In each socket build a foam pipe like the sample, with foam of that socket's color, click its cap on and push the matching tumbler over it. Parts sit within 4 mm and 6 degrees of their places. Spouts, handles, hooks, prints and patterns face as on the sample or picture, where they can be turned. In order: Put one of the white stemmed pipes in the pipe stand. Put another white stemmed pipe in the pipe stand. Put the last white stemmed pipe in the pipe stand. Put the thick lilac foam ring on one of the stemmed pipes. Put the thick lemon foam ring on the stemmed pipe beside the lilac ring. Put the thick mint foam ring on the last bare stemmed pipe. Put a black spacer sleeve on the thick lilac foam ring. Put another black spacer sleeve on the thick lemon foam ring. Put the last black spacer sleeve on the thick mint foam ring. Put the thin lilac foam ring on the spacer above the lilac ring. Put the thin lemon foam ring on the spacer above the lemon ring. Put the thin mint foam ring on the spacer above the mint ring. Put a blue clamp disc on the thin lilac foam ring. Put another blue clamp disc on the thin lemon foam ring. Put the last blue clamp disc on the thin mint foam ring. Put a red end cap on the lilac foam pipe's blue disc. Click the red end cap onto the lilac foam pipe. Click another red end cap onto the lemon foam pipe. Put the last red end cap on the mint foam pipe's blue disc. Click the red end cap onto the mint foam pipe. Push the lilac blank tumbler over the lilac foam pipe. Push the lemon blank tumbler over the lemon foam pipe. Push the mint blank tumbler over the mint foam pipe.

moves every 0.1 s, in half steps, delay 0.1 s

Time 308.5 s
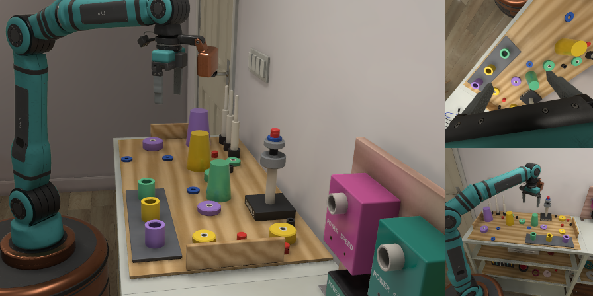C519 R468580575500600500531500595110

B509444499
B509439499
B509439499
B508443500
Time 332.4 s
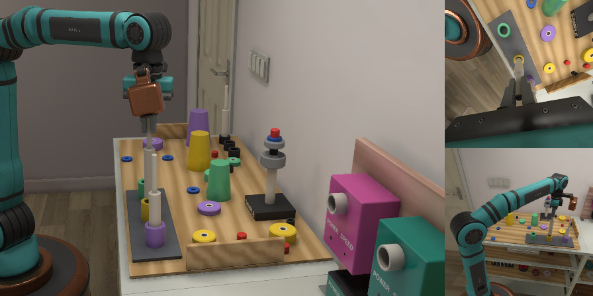C519 R461591534500600500600500499011

hold
hold
hold
R501498504
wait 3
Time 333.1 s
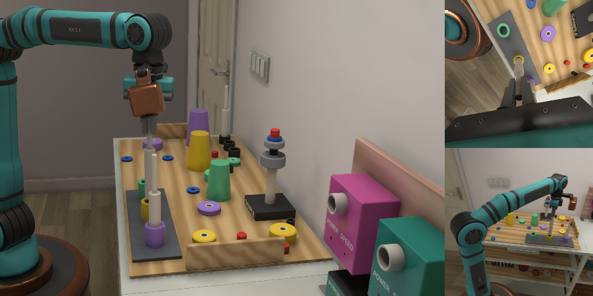C519 R461591534500600500600500499011

hold
R499502502
R499508502
R499514502
R499520502
R499530502
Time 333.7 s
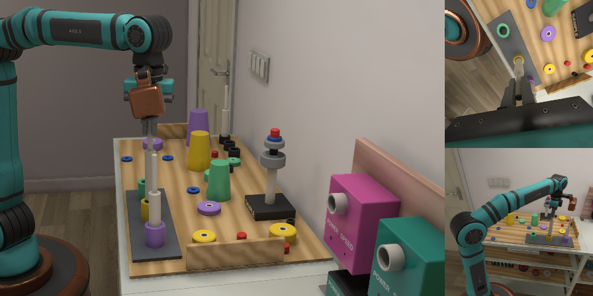C519 R461593534500600500600500499011

R497542503
R499554502
R498556501
R498546501
